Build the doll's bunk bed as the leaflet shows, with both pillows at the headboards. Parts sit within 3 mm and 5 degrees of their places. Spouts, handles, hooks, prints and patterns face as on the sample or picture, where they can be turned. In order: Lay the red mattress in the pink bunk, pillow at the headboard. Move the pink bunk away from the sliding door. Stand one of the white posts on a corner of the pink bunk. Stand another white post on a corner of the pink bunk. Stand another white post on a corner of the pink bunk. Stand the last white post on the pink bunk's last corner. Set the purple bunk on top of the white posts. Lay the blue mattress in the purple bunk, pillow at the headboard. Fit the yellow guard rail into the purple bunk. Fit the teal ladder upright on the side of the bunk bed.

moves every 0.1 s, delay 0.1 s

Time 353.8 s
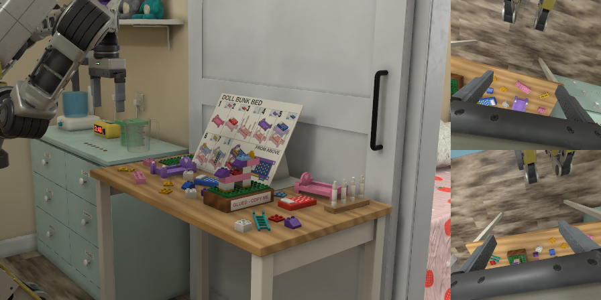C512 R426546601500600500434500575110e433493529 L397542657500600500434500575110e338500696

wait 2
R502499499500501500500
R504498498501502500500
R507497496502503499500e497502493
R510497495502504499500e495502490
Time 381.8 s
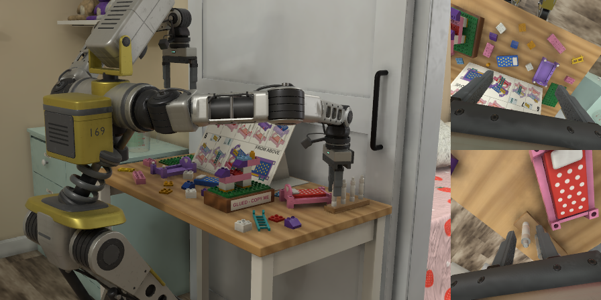C512 R578607619500600500488500599036e537537562 L465542686500600500425500567110e401500718

R500500500500500499464
hold
R500500500500500500500
hold
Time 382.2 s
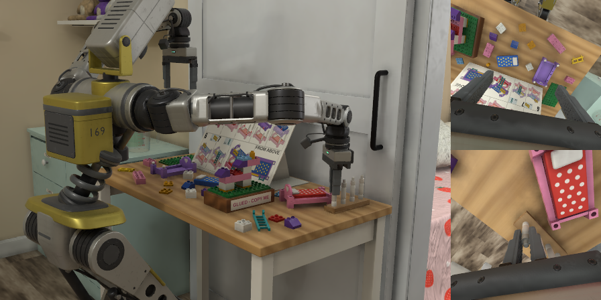C512 R578607619501600500488500599013e537537562 L465542686500600500425500567110e401500718

hold
hold
R500493500
R500484500
R498474502500499500500
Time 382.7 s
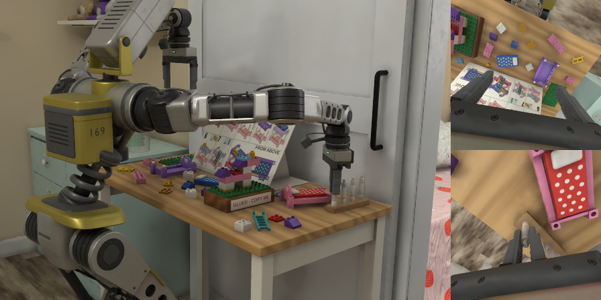C512 R578606619500600500488500599013e537537562 L465542686500600500425500567110e401500718

R494470505
R482471513500498500500
R470475521500497500500
R462482526500497500500
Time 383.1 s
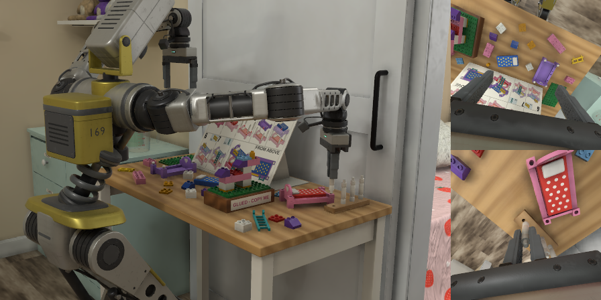C512 R575594622500600500486500599013e536535561 L465542686500600500425500567110e401500718

R460488529500497501500
R459493529500497501500e503491513
R459497529500497500500e503489516
R462504527500497500500e503491516
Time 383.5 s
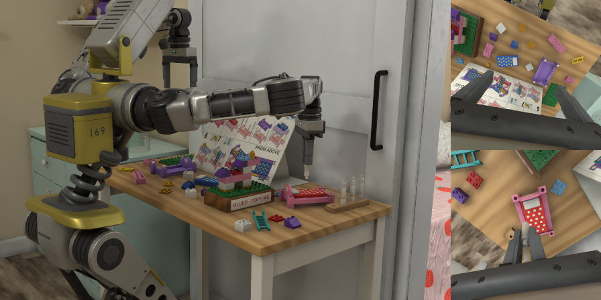C512 R558588634500600500481500598013e537532565 L465542686500600500425500567110e401500718

R468512522500497501500
R480519514
R492521506501499500500
R499518501
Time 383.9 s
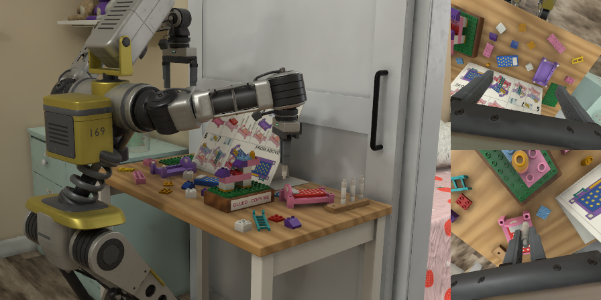C512 R545592643500600499478501597013e538530571 L465542686500600500425500567110e401500718

R500512500
R500506500
hold
hold
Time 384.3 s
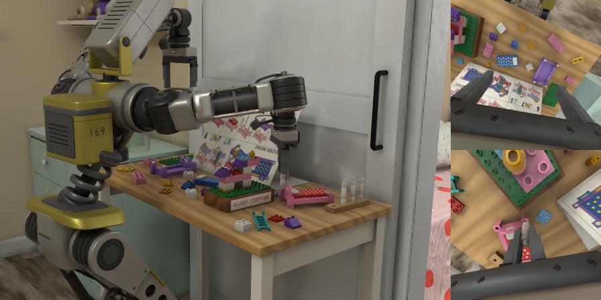C512 R544598643500600500477500597013e539532572 L465542686500600500425500567110e401500718

R501501500
R501503500
R501504499
R500505499
R500506499
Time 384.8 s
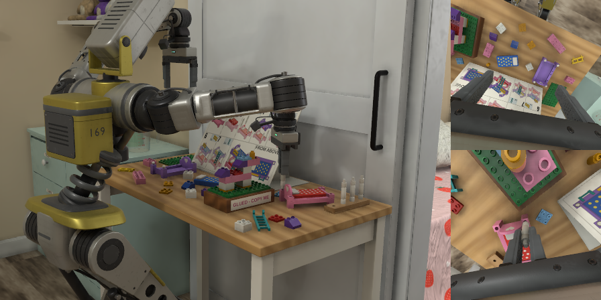C512 R545599643501600500477500597013e539532572 L465542686500600500425500567110e401500718

R500507500
R500509500
R500511500
R501511500
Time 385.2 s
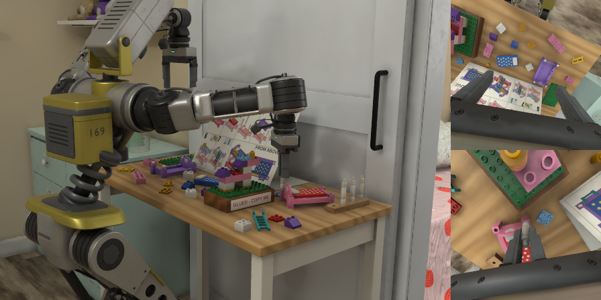C512 R544601643501600500477500597013e539533572 L465542686500600500425500567110e401500718

R501510500
hold
R501510499
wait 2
R500505500
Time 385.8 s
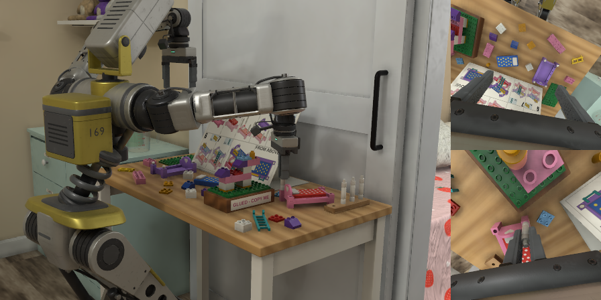C512 R545602643501600500477500597013e539533572 L464542686500600500425500567110e401500718

R500502499499500500516
R500501499
R500499500
hold
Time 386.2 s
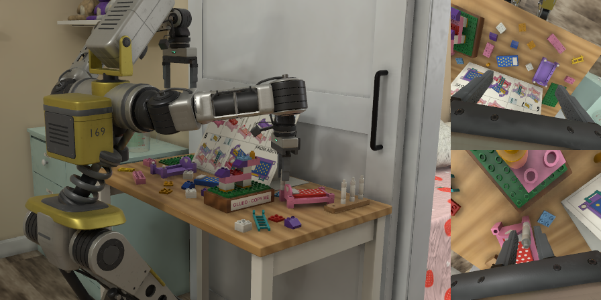C512 R545603643501600499477501597029e539533572 L465542686500600500425500567110e401500718

hold
hold
R500492500
R500484500
R501475500e498491498
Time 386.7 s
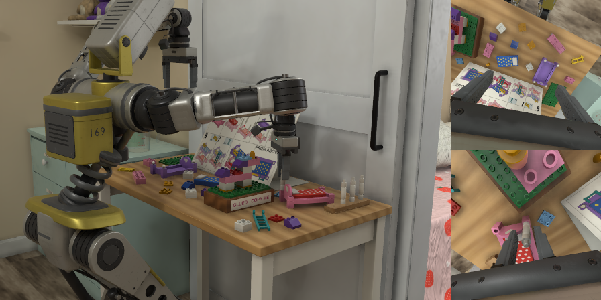C512 R545601643501600500477501597029e539533572 L465542686500600500425500567110e401500718

R504470499e497489496
R517470493500501500500e497493493
R531475486500502500507e497497490
R541484481500503500500e497500489
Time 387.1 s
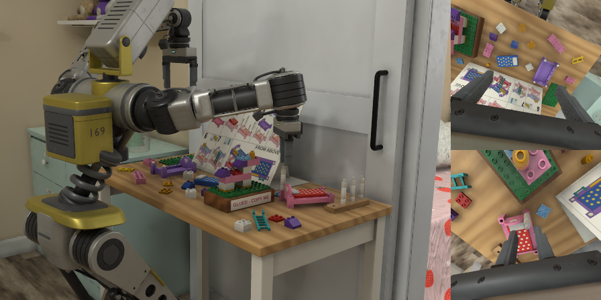C512 R548590642501600500478500597029e538529570 L465542686500600500425500567110e401500718

R545492480500503500500e499502495
R547498479500503500500e500503498
R547501480500503500500
R546505480500503500500
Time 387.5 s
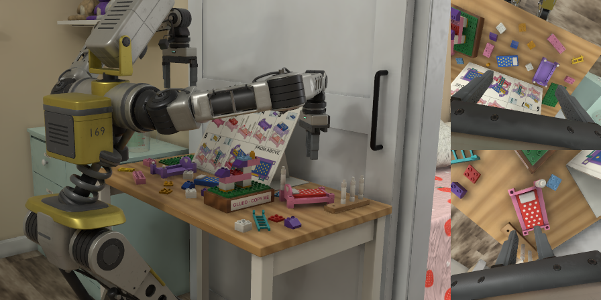C512 R566585633500600500482500598029e537530567 L465542686500600500425500567110e401500718

R543510482500503500500
R531518487
R518523492500502499500
R508520496
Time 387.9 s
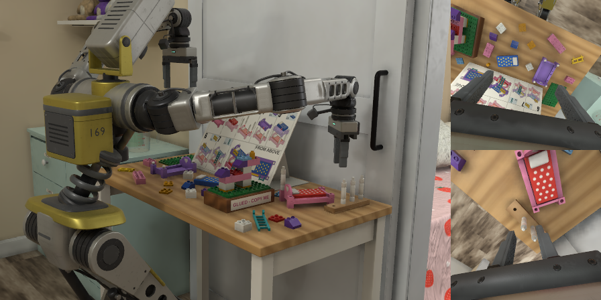C512 R584589626499600500486499599036e538532570 L465542686500600500425500567110e401500718

R503514499
R500507501
hold
R500500500
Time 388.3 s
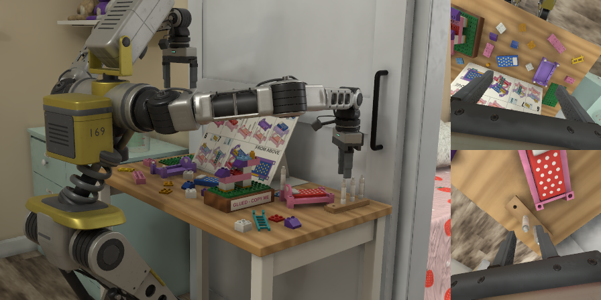C512 R586596625500600500487500599036e539534571 L465542686500600500425500567110e401500718

hold
R500501500
R500505500
R500511500
R501517499
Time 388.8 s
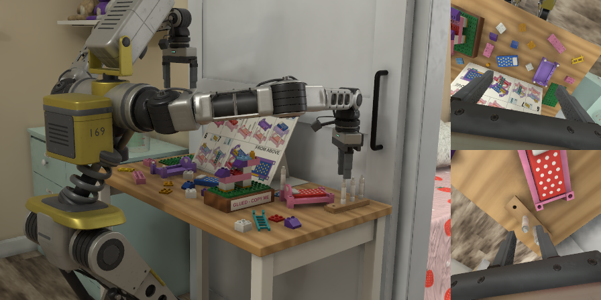C512 R586596625500600500487500599036e539535571 L465542686500600500425500567110e401500718

R501520499
R500518499
R500514500
R500510500
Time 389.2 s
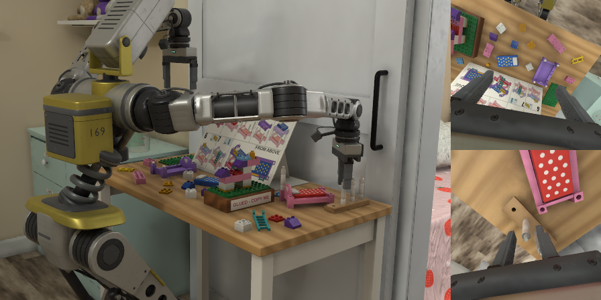C512 R586604625500600500487500599036e539537571 L465542686500600500425500567110e401500718

R500506500
hold
hold
R500500501499500500464
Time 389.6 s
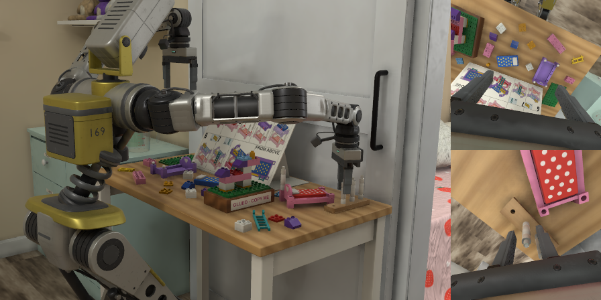C512 R586607625500600500487500599036e539538571 L465542686500600500425500567110e401500718

hold
R500500500
Re500496501
hold
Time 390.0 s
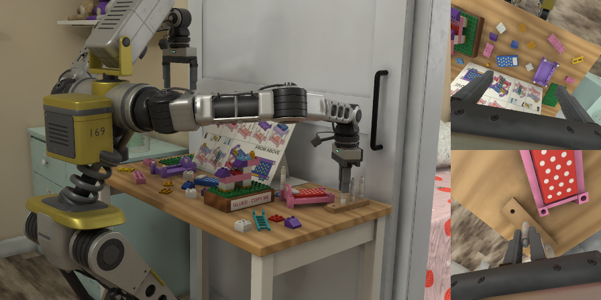C512 R586607625500600499487501599013e540538572 L465542686500600500425500567110e401500718

hold
hold
hold
R500492500
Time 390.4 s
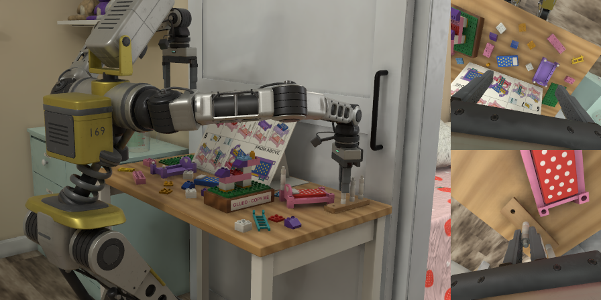C512 R586607625500600499487501599013e540537572 L465542686500600500425500567110e401500718

R499482500
R495471500500501500500
R488466501500502500500
R472469501500503500500
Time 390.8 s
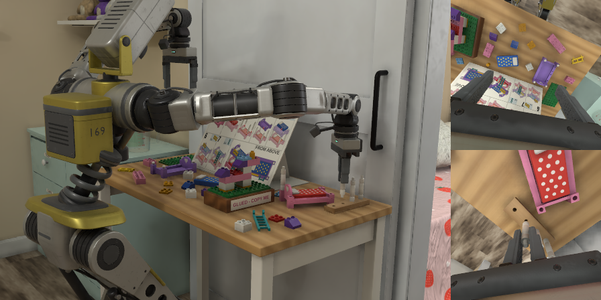C512 R585598625500600500488500599013e539535571 L465542686500600500425500567110e401500718

R456476502500505501500
R448484502500506501500
R445491503500506501500
R447500503500505500500
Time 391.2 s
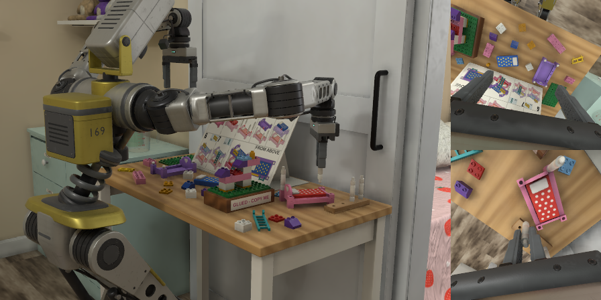C512 R563588626500600500496500600013e535534559 L465542686500600500425500567110e401500718

R452507502500505500500
R468517501
R484523501500502502500e499501497
R494522500e500502499
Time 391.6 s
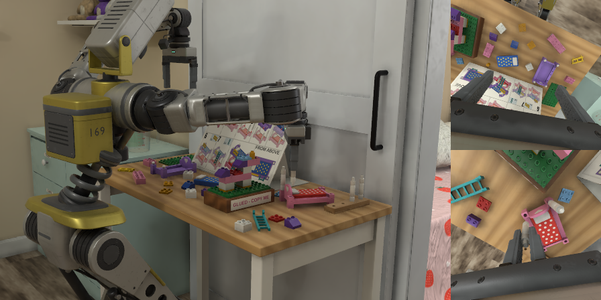C512 R549593626501600500500500600013e534536556 L465542686500600500425500567110e401500718

R499514501e500501499
R500508500
hold
hold
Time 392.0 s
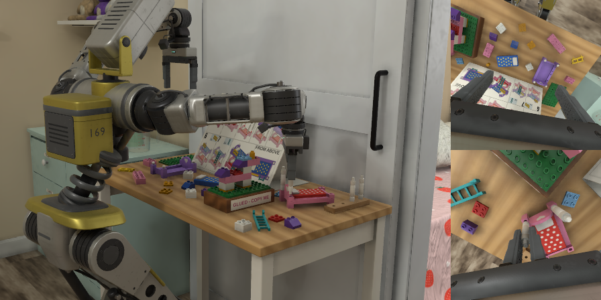C512 R549598626500600500501500600013e534536556 L465542686500600500425500567110e401500718

hold
R500502500500500499500
R500504499501500498500
R500506499
R500507500
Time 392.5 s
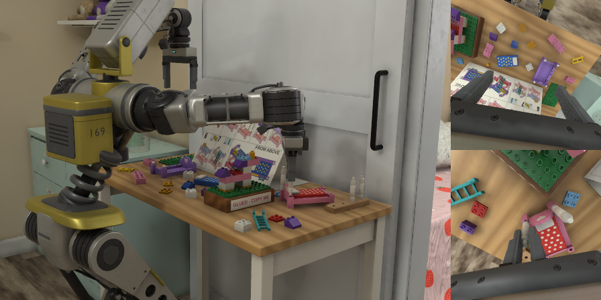C512 R549599626501600501501499600013e534537556 L465542686500600500425500567110e401500718

R500509500
R500511500
R500512500
R500511500
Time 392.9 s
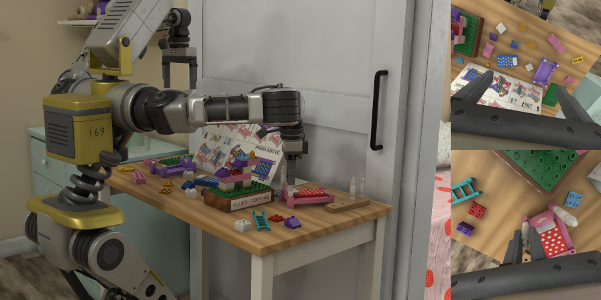C512 R549602626502600501501499600013e534537556 L464542686500600500425500567110e401500718

R500509500
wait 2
R500505500
R500502500499500500516
R500501500
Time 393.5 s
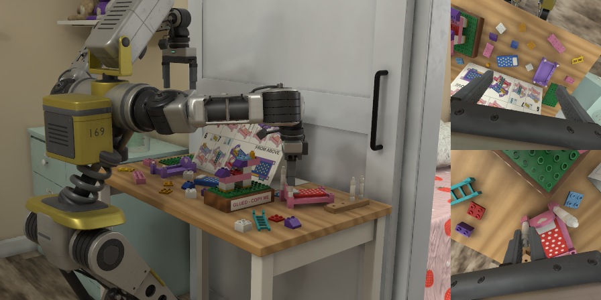C512 R549602626502600500501500600013e534537556 L464542686500600500425500567110e401500718

R500501500500500500500
hold
hold
hold
R500492500
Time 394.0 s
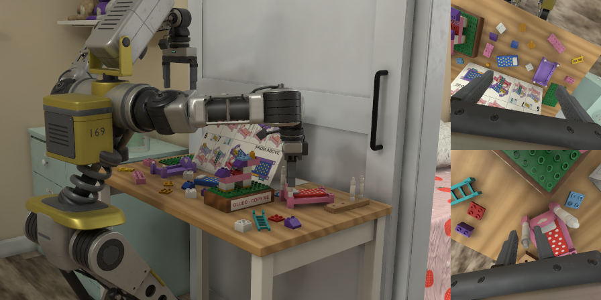C512 R549603626502600500501500600029e534537556 L465542686500600500425500567110e401500718

R500483500
R501474500
R504470500
R519471502500498501500
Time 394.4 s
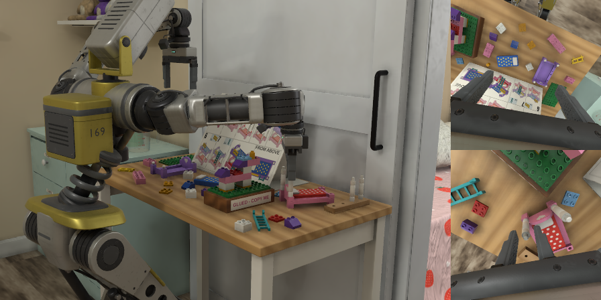C512 R549596626502600500501500600029e534536555 L465542686500600500425500567110e401500718

R535476504500496501507
R545484504500496500500
R549492504500496500500
R551497505500495500500e508490527
